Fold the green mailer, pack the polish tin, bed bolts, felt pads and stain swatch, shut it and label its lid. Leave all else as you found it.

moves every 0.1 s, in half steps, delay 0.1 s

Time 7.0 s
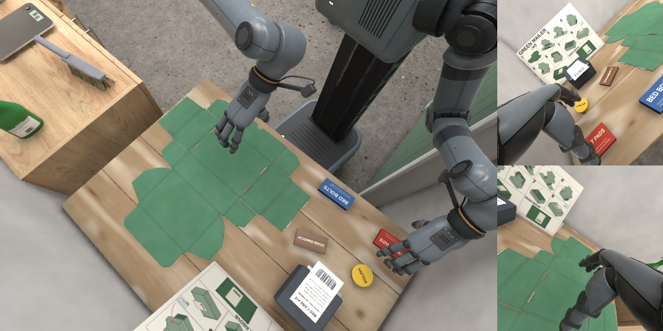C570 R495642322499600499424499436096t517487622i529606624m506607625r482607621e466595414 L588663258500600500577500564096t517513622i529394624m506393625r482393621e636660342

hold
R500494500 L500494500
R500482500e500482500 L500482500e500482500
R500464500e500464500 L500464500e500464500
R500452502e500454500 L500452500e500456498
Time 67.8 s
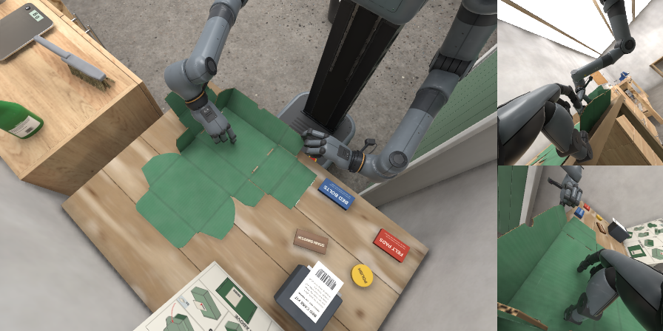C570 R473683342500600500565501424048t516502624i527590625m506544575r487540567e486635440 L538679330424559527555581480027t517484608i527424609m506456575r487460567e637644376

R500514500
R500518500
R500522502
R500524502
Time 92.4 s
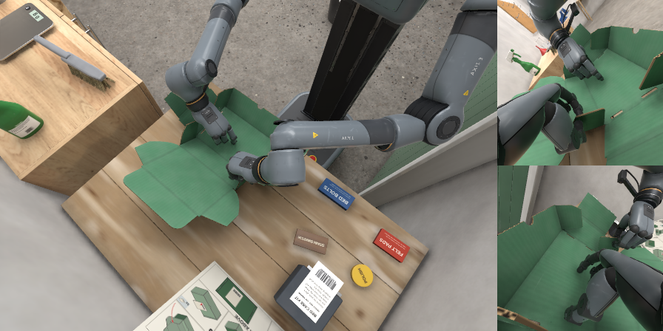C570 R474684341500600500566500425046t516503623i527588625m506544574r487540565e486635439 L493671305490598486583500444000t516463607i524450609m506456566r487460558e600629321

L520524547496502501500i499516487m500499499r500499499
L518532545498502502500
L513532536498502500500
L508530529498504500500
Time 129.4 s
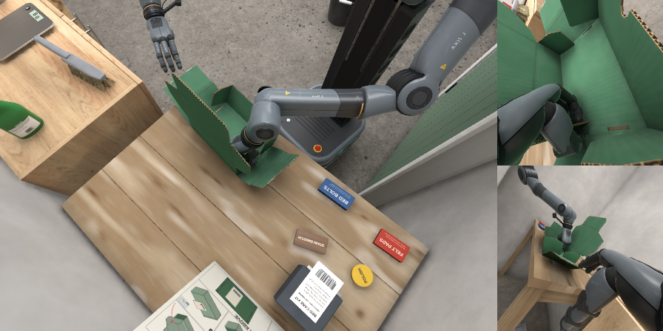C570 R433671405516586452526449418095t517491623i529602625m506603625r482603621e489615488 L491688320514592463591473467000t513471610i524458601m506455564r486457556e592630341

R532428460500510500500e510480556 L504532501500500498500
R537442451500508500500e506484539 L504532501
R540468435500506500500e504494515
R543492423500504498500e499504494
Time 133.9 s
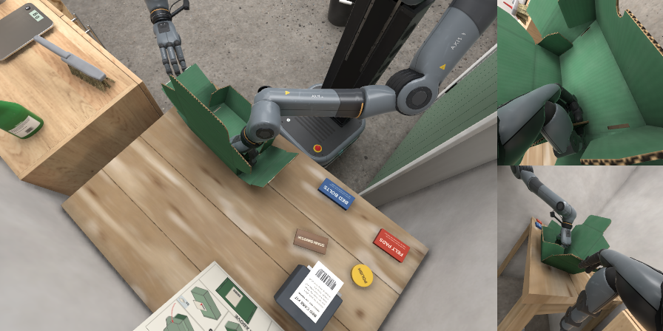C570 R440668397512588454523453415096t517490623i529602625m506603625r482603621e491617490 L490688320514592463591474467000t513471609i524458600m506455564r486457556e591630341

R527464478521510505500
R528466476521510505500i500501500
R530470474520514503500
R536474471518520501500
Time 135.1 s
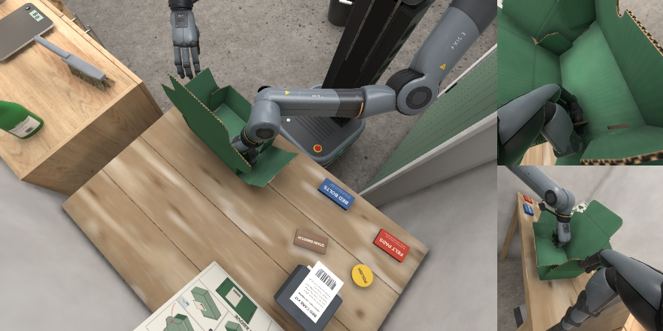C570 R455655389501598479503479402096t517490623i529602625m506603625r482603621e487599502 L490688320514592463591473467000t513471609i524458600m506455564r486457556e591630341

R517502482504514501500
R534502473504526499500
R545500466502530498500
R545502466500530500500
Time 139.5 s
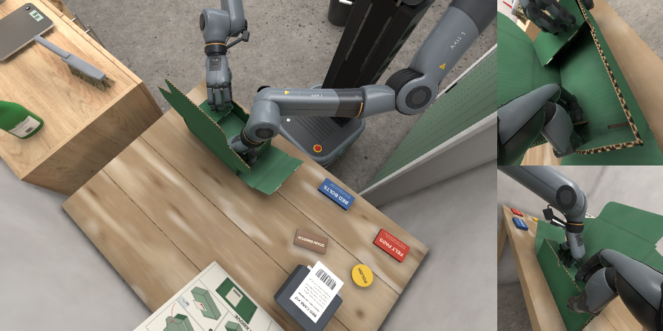C570 R479670363511593465493465407034t519519624i525566623m506574624r484583621e482603485 L490688320514592463591473468000t513471609i524458600m506455564r486457556e591630341

R497502490502498500500t498505499i500499501m500493500
R495502489t498502499i500503501m500498500r500499500
Rt499501500i500503501
Rt497491500i501508501m500508500r500502500
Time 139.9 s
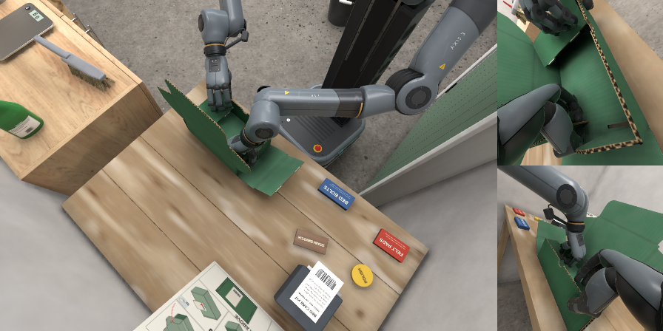C570 R479670363512593466493466406031t518518623i525563624m506568624r484581621e480601484 L490688320514592463591473468000t513471609i524458600m506455564r486457556e591630341

R495504493500500500500t496485499i501510501
Rt496483499i501510501m500508500
Ri501510501m500508500
Rt499495499i501510500m500509500
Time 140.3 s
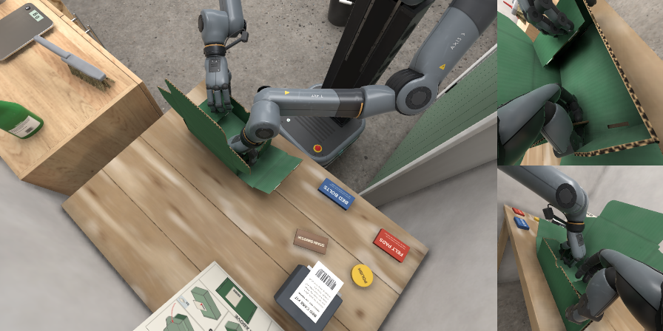C570 R479670363512593465493466406056t515503623i526574625m506576624r484583621e480601484 L490688320514592463591473468000t513471609i524458600m506455564r486457556e591630341

Rt500502500i501508500m500509500r500501501
Rt501511500m500504500
Rt502514501
Rt503519500m500499500
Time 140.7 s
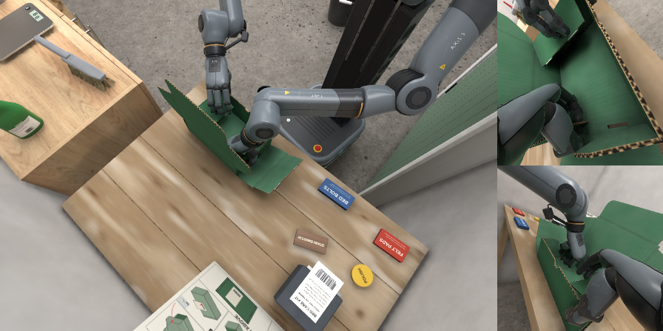C570 R479670363511593465493466406061t515506623i527583625m506585624r484585622e480601484 L490688320514592463591473468000t513471609i524458600m506455564r486457556e591630341

Rt503521499r500499500
Rt502518499r500498499
Rt501511499r500497499
Rt499504500r500495499
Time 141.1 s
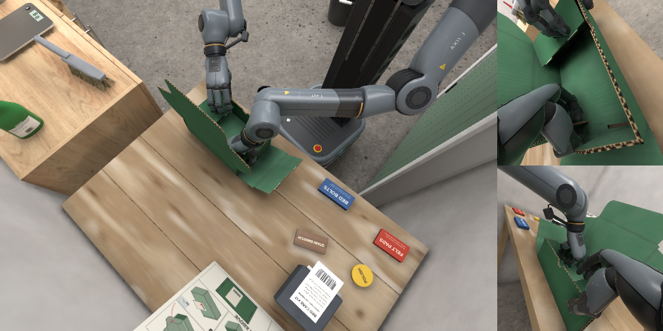C570 R479670363511593465493466406050t518517623i527583625m506584624r484585621e480601484 L490688320514592463591473468000t513471609i524458600m506455564r486457556e591630341

R495504493502498498500
R497510495512492500500
R494514501522490503500
R490516503526494504500t497489499r500501501
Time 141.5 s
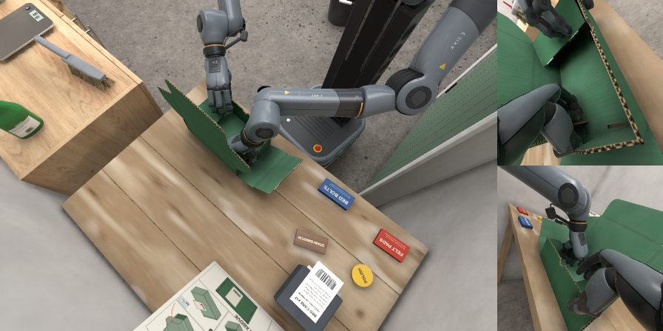C570 R479671363512595470497471404049t518518624i527583625m506584624r484583620e478597481 L490688320514592463591473468000t513471609i524458600m506455564r486457556e591630341

R488516500524498503500t496484499
R490516499522500503500t496483499r500501502e487464464
R490516499522502503500e489468462
R490516499525506506500t499499500r500499501
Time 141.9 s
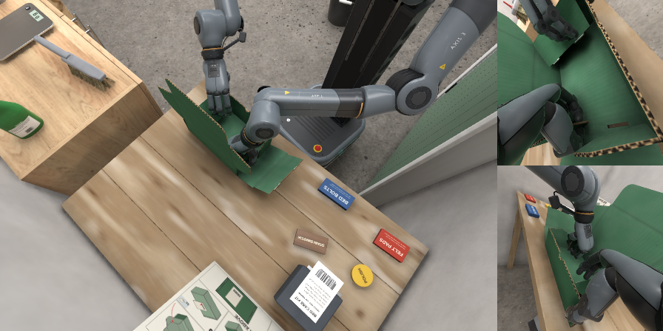C570 R478673364509599486499486401064t514503623i527583625m506584624r484586622e474587473 L490688320514592463591473468000t513471609i524458600m506455564r486457556e591630341

R488518500527508508500t501507500r500497499
R486518500523510507500t501512501
R486516502517512507500t502516500
R485514504512508504500t502519500r500494499
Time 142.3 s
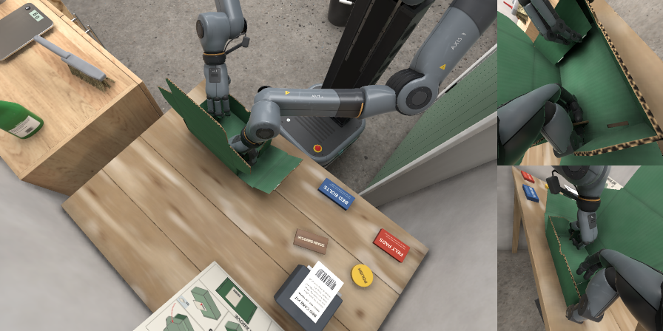C570 R477675365503600501494502400060t515507623i527583625m506584624r484587621e473584467 L491688320514592463591474468000t513471609i524458600m506455564r486457556e591630341

R483514504t502517499r501491499
R483514504504504499500r501487499
Rt500508499r501487499
Rt499502500
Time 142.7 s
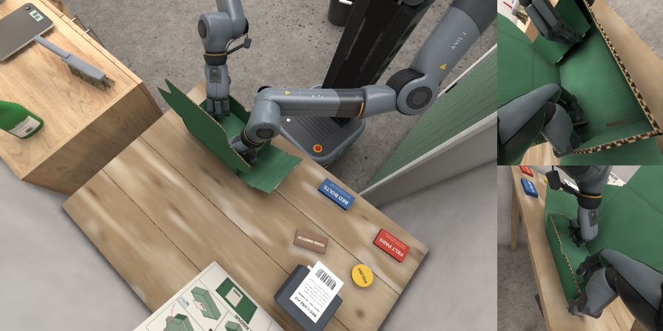C570 R476675365501600503493503400051t518516623i527583625m506584624r484589620e473584467 L491688320514592463591473468000t513471609i524458600m506455564r486457556e591630341

R486512500503504496500
R486510502499502494500
R488508502493500491500
R490506503491498491500
R490502501489496490500t497494500
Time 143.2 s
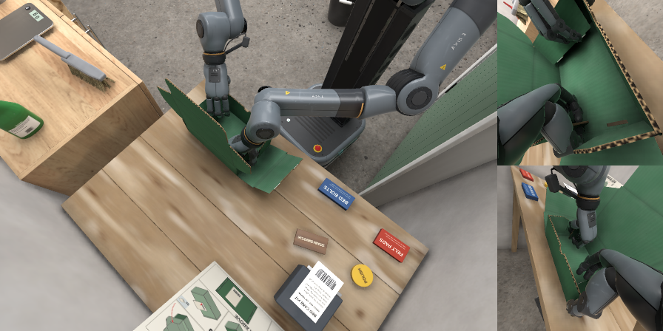C570 R476675365504600500494500400053t518514623i527583625m506584624r484586620e473584468 L491688320514592463591473467000t513471609i524458600m506455564r486457556e591630341

R490500499485496492500t496489499r501490499
R490498497483498493500t496488499
R494498497480498495500
R494496497479496495500t499498500
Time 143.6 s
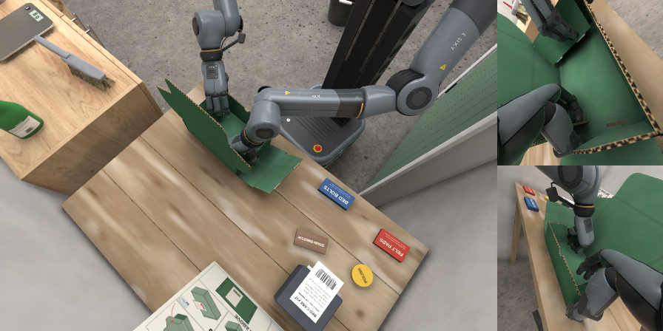C570 R476673365509599488498488401063t515504623i527583625m506584624r485577619e474586473 L490688320514592463591473468000t513471609i524458600m506455564r486457556e591630341

R493496493479496493500t500504500
R491498491484498496500t501506500
Rt502512500
Rt502516500
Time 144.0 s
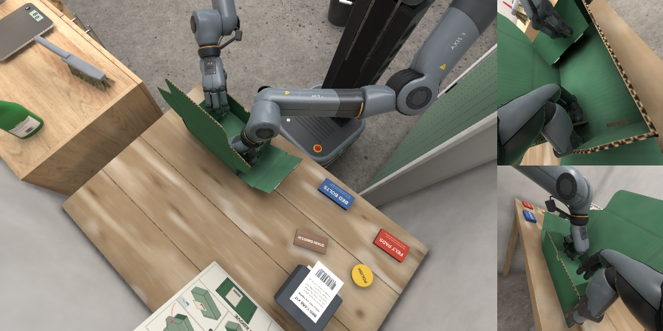C570 R476672364512596476499475403063t514504623i527583625m506584624r485575619e474588476 L490688320514592463591473468000t513471609i524458600m506455564r486457556e591630341

R495504495t502518500
Rt502515500
R501504496504498501500t501511500
R505504495508496503500t499505500
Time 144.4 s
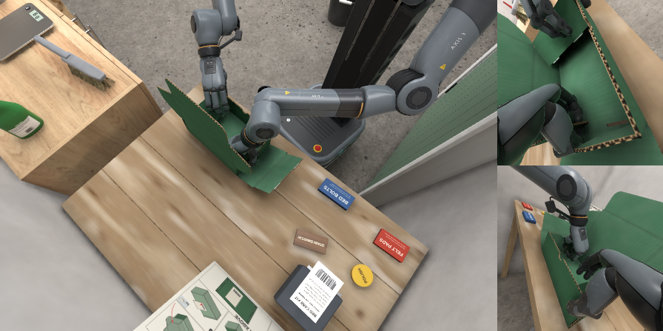C570 R476672365512596475499475403052t517515624i527583625m506584624r485576619e475589476 L490688320514592463591473468000t513471609i524458600m506455564r486457556e591630341

R501502490500496502500
R496498487488498496500t496487499
R493498491488498496500t497487499
Rt497489499
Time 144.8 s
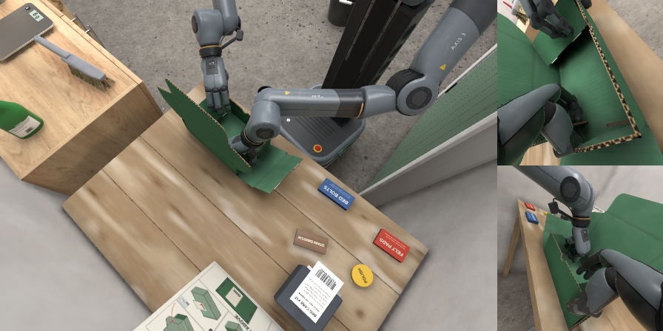C570 R477672364512596474501474404053t517514624i527583625m506584624r485575619e475588476 L490688320514592463591473468000t513471609i524458600m506455564r486457556e591630341

Rt498495499
Rt499499499
Rt499503499
Rt500505499
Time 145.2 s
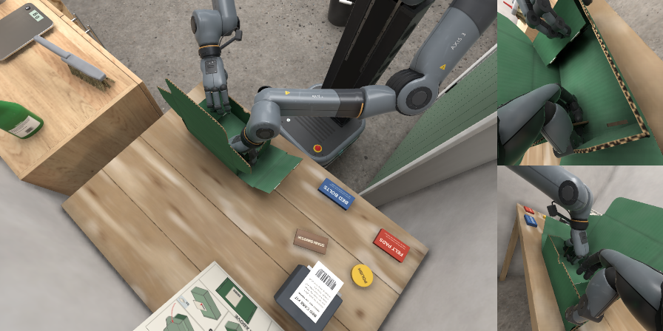C570 R477671363513595472502471404063t515504623i527583625m506584624r485575619e475589476 L490688320514592463591473468000t513471609i524458600m506455564r486457556e591630341

Rt500505500
hold
R496506497504500501500t499502500
R498510500512502502500t499501500
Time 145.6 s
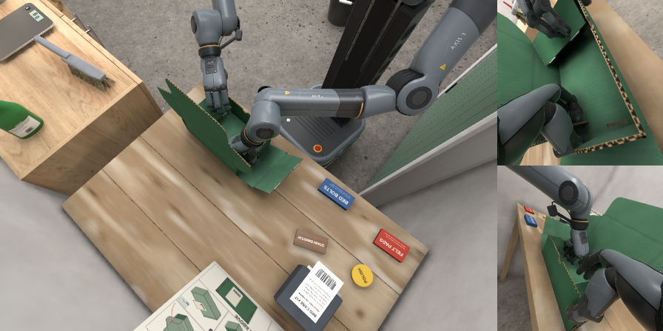C570 R477671363513595472502471404060t515507622i527583625m506584624r485575619e475589476 L490688320514592463591473468000t513471609i524458600m506455564r486457556e591630341

R498510500512502502500
R495506495498500498500t499499500
R493502495490498497500
R493502495
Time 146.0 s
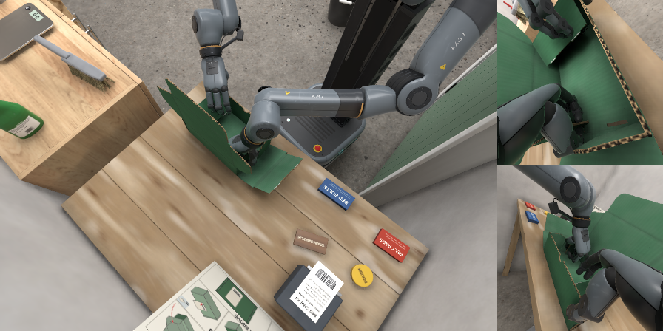C570 R477671364512596475502475403060t515507622i527583625m506584624r485576619e474588476 L491688320514592463591474468000t513471609i524458600m506455564r486457556e591630341

R493504495498500498500
hold
hold
R493504493502504500500
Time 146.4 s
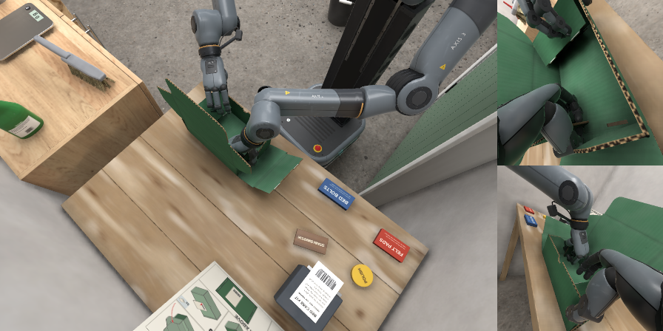C570 R477671364513595472502472404061t515506622i527583625m506584624r485575619e475589476 L490688320514592463591473468000t513471609i524458600m506455564r486457556e591630341

R492504489504506499500t500501500
R492506487504508499500t500499500i500501500m500501500r500501500
R492504487504508499500t500498500i500502500m500502500r500502500
R492504487504508499500t500498500i500503500m500503500r500503500
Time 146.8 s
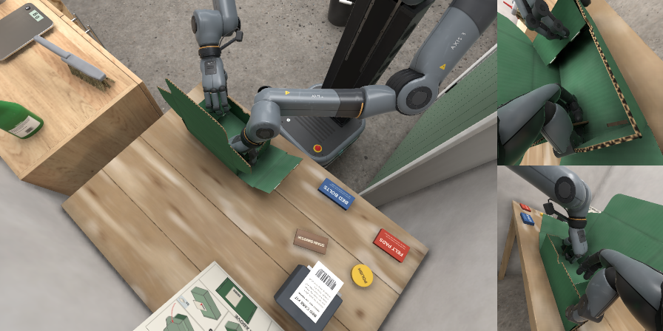C570 R476671362512596473498473404062t516505623i527583625m506584624r485575619e475591477 L490688320514592463591473468000t513471609i524458600m506455564r486457556e591630341

R492506485504508499500t499498500i500504500m500504500r500503500
R492506489t499499500r500503500
R493504493502502500500r500503500
hold
